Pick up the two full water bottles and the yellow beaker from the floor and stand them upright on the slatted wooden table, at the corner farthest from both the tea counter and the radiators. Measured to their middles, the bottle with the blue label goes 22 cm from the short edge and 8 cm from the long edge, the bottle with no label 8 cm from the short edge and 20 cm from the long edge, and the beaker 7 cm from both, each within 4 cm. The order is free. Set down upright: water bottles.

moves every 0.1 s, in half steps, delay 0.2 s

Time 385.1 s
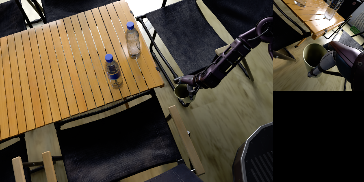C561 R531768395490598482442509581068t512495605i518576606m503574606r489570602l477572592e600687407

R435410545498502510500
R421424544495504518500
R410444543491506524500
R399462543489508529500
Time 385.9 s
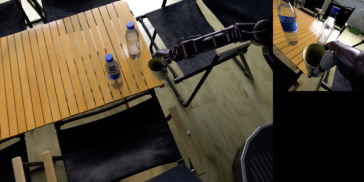C561 R499742411466591475447503585068t512495605i518576606m503574606r489570602l477572592e595687405

R462544513495506518500
R480538505
R494524501498502505500
R499512498499500503500
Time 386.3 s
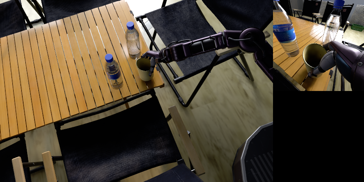C561 R486750415451583472451500587067t512495605i518576606m503574606r489570602l477572592e585696403

R502504499
hold
hold
Rt500506501i500498500m500494499
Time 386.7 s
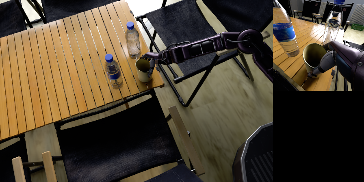C561 R486751415450582472451500587067t512495605i518576606m503574606r489570602l477572592e585697403

Rt499500500i500501500m499500500r500501500
Rt500498500i500502500m500502500r500502500l500502500
Rt500497499i500504500m500504500r500505500l500505500
Rt500493497i500510498m500516499r500516500l500512497
Rt500490495i500515496m500519498r500521499l501514494
